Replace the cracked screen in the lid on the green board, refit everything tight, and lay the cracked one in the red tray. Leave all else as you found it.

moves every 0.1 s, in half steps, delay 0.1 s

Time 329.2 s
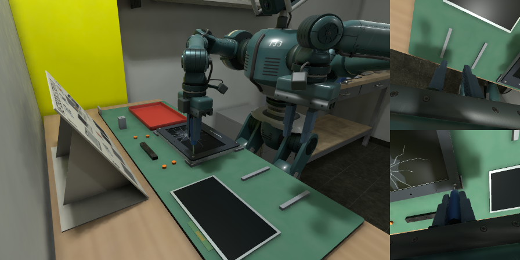C524 R504575400502600500570499429017e508513475 L558556364501600499435501576030e633508369

R500512500500392500500
R500512500500392500500
R500512500500394500500
R500512500500394500500
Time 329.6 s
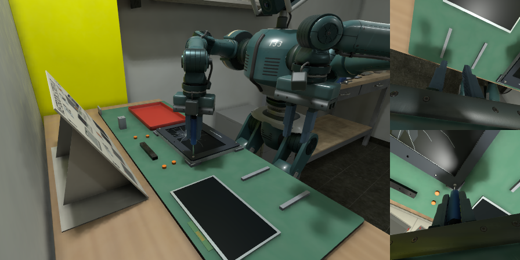C524 R504575400501600500599499490017e508514475 L558555364501600499435501576030e633508369

R500512500502392500500
R500512500502392500500
R500512500500392500500
R500512500500394500500
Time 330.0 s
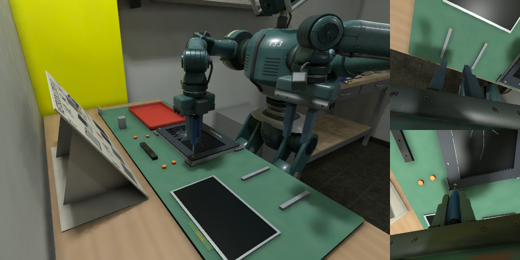C524 R504575400501600500577499563017e508515475 L558556364501600499435501576030e633508369

R500512500500394500500
R500512498502392500500
R500512498502392500500
R500512500500394500500
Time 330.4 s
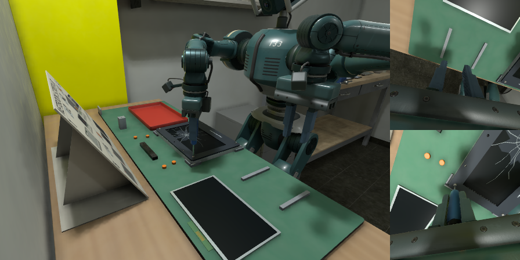C524 R504575400501600500509500600017e508516475 L558555364501600499435501576030e633508369

R500512500500392500500
R500512498500392500500
R500512498500392500500
R500512498500394500500
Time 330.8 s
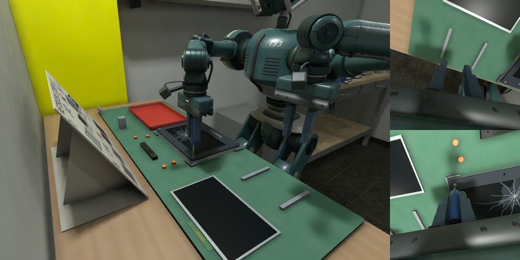C524 R504575400501600500429501570017e507517475 L558555364501600499435501576030e633508369

R500512498500400500500
R500512498500436500500
hold
hold
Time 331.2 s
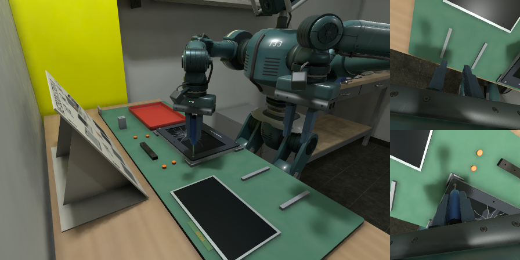C524 R504575400501600500405501531017e507517475 L558555364501600499435501576030e633508369

R500512498500498498500
hold
hold
R502500500
